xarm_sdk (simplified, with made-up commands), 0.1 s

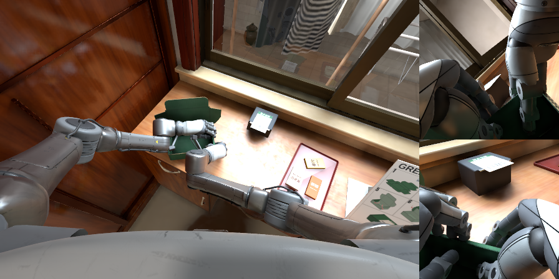R 571 -4 31, 60 17 -78, 22 -98 -5, 4, tips 17 39 133, 24 59 134, 7 59 133, -11 59 131. L 605 15 67, 20 -57 -80, -8 80 -59, 11, tips 16 -38 135, 23 -66 136, 7 -65 136, -11 -64 132. Base. Head 2 58. Camera 117 2 816, 53 2 -85, 4 -100 0
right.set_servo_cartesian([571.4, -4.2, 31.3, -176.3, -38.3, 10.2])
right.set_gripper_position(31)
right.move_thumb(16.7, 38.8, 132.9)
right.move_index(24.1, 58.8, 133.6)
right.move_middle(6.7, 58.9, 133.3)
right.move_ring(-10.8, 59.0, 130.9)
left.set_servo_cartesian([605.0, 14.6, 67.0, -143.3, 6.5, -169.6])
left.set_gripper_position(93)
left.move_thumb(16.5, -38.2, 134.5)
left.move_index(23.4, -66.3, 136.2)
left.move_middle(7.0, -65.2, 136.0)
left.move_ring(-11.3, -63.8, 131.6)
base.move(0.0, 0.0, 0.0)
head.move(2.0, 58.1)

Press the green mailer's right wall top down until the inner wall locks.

right.set_servo_cartesian([572.3, -4.3, 22.7, -176.3, -37.8, 10.1])
right.set_gripper_position(0)
right.move_thumb(9.7, 55.3, 126.9)
right.move_index(22.5, 50.2, 130.5)
right.move_middle(6.7, 54.9, 132.3)
right.move_ring(-10.8, 57.6, 130.6)
left.set_servo_cartesian([604.0, 21.0, 49.4, -145.1, 6.2, -169.7])
left.set_gripper_position(0)
left.move_thumb(16.5, -38.0, 134.7)
left.move_index(21.6, -41.7, 126.2)
left.move_middle(6.1, -54.0, 133.6)
left.move_ring(-11.3, -63.8, 131.4)
base.move(0.0, 0.1, 0.0)
